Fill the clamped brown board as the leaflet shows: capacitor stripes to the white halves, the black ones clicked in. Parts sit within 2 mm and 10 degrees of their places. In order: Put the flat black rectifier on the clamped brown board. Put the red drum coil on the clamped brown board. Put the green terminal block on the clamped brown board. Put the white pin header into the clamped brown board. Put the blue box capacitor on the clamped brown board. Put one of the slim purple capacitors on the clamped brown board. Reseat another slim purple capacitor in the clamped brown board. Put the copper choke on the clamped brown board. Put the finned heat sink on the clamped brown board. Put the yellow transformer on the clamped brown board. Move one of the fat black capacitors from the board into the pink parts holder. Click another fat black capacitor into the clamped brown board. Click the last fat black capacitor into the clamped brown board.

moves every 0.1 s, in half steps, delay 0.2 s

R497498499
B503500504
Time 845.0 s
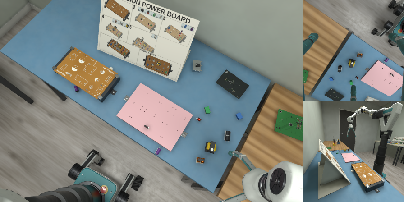C570 R568678248500600500413500549175t500404700i583548700m417548700e550552179

B510500515
B519501529
B527502542
B535503554
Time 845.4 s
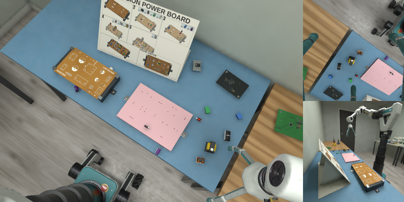C570 R569678258500600500411500545175t500404700i583548700m417548700e554552188

B541504563
B545505569
B546505572
R494496501 B546504571
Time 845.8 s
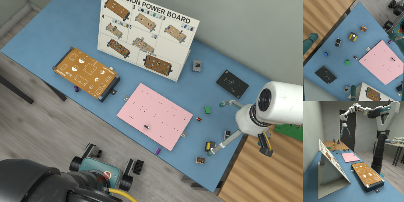C570 R568679300500600500404500528175t500404700i583548700m417548700e566552229

B543504567
B539504560
B533503551
B525501538
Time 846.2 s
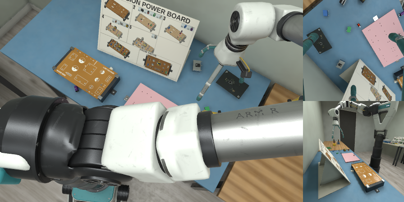C570 R558679347500600499400500508175t500404700i583548700m417548700e571551276

B515501524
B506500510
hold
hold
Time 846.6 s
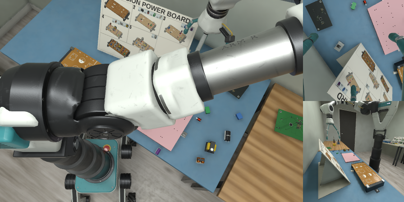C570 R551678364500600499400500500175t500404700i583548700m417548700e570551294

hold
hold
hold
hold
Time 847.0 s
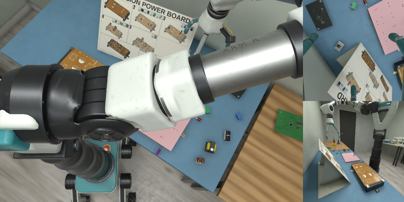C570 R552678363500600500400500500175t500404700i583548700m417548700e570552294

R486486458477526489500
R476482423453552480500
R470502401438564477500
R471536407439562483500
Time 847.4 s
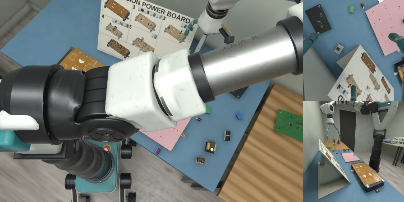C570 R551677357504599488401505513175t500404700i583548700m417548700e567547300

R480578425451550490500
R490604447464536495500
R496618464479522499500
R498612477488512499500
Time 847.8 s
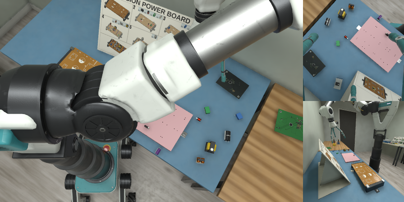C570 R547687341503590456411522539175t500404700i583548700m417548700e563552319

R498576486496506500500
hold
hold
R496498497
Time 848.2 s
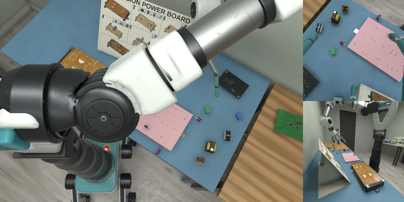C570 R547702338500587450413525543175t500404700i583548700m417548700e563563328

hold
B500500501
B499504508
B498512520
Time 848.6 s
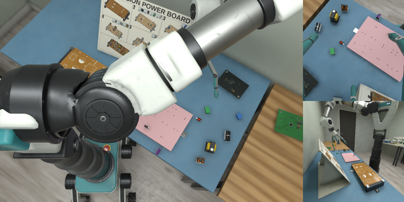C570 R547702338500587451413525543175t500404700i583548700m417548700e563563328

B496522534
B494530547
B492537558
B491541566
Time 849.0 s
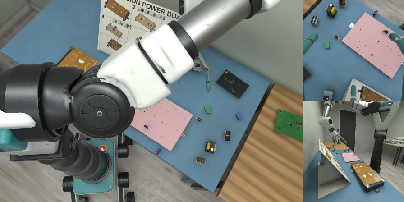C570 R533703347505587451409524534175t500404700i583548700m417548700e549563339

R494496496 B490543570
B490543572
B490542571
B491540567
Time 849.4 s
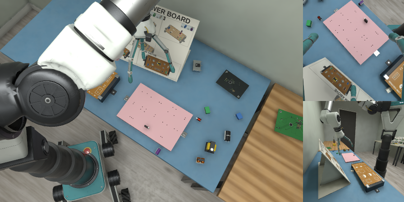C570 R501702359514587453405525517175t500404700i583548700m417548700e524563353

B492536559
B493530549
B495522537
B497513522
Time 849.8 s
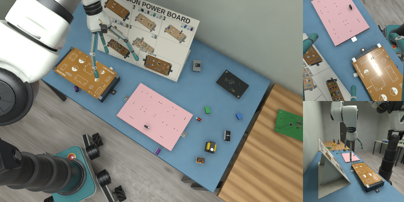C570 R464702367524587457403525497175t500404700i583548700m417548700e484564366

B499505509
hold
hold
hold
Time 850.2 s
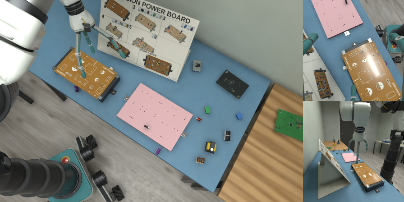C570 R457702367525587458403525493175t500404700i583548700m417548700e478564367

hold
hold
hold
hold
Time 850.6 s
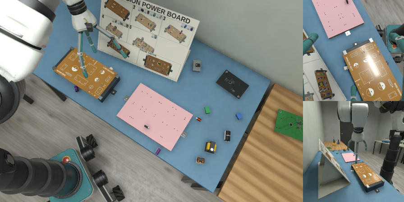C570 R458703367525587458403524493175t500404700i583548700m417548700e477564367

hold
hold
R476474487500532500500
R451456477500562500500
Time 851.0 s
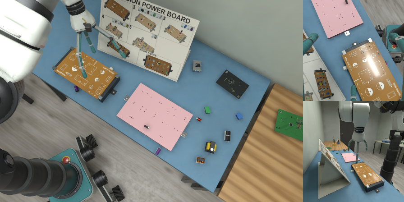C570 R457702367525587458403525493175t500404700i583548700m417548700e477563367

R435478471500580500500
R437516470498578501500
R457532480498556501500
R478520491
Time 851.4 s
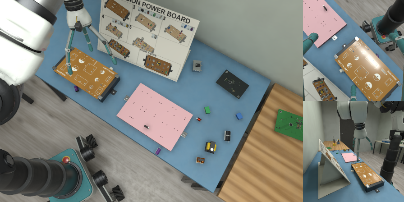C570 R447700363507587452408525532175t500404700i583548700m417548700e483563364

hold
hold
hold
hold
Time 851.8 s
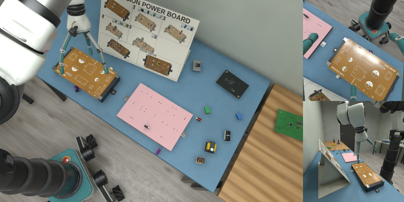C570 R444702362500587451413525543175t500404700i583548700m417548700e484566364

hold
R498496496
R497496495
hold
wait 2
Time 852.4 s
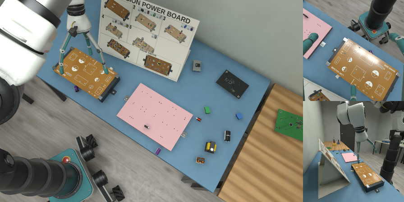C570 R444702362500587451413524543175t500404700i583548700m417548700e484566364

hold
B502504493
B505512481
R497496495 B509520467
B513527454
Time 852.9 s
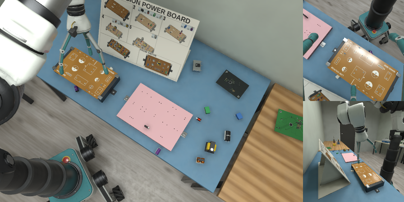C570 R444702361499587451414524544175t500404700i583548700m417548700e484566361

B516533443
B518538435
B520540430
B521540428
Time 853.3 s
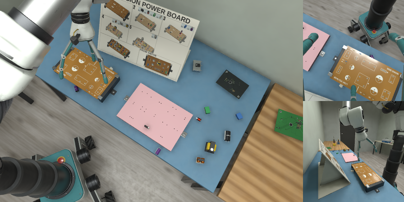C570 R445702351492587451421524556175t500404700i583548700m417548700e484565343

B520539429
B519537433
B517533441
B514528451
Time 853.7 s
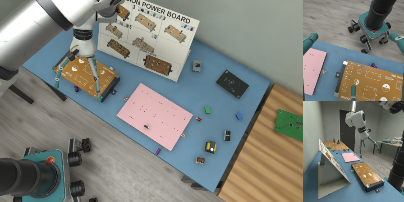C570 R443702336482587454435524572175t500404700i583548700m417548700e482566321

B510521464
B506513477
hold
hold
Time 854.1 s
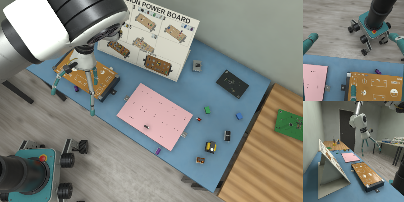C570 R441702328476587457446524580175t500404700i583548700m417548700e478566309

hold
hold
hold
hold
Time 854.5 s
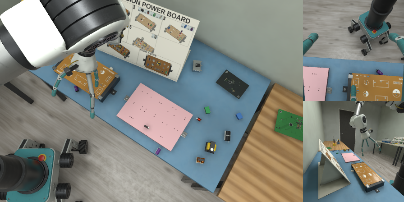C570 R443702327475587457446524581175t500404700i583548700m417548700e478566308

hold
hold
hold
hold
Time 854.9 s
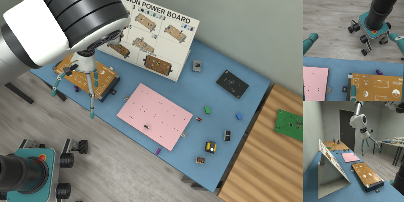C570 R442702327476587457446524580175t500404700i583548700m417548700e478566309

B499501500
B491506500
B478515500
B467523500
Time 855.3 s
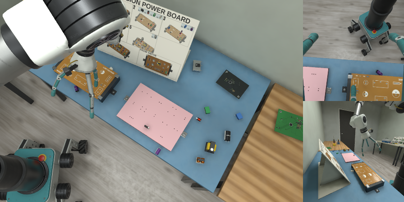C570 R441702327475587457446525581175t500404700i583548700m417548700e477566309

B462527499
B463526499
B471520500
B484511500
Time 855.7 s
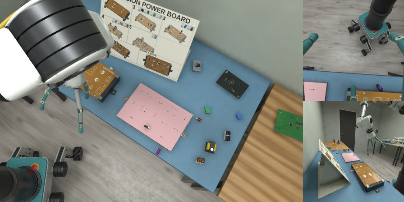C570 R429702310476587457446524581175t500404700i583548700m417548700e466565292

hold
hold
hold
hold
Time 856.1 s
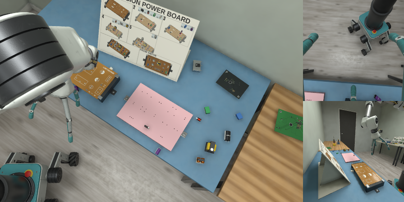C570 R426702306476587457446525581175t500404700i583548700m417548700e463566288

hold
hold
hold
hold
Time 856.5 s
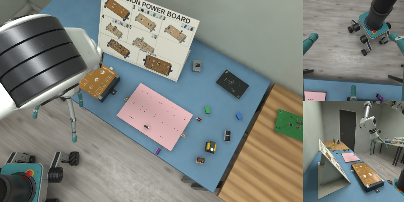C570 R428702306475587457446524581175t500404700i583548700m417548700e464566288

hold
hold
R498496501501506502500
R494482512500536513500
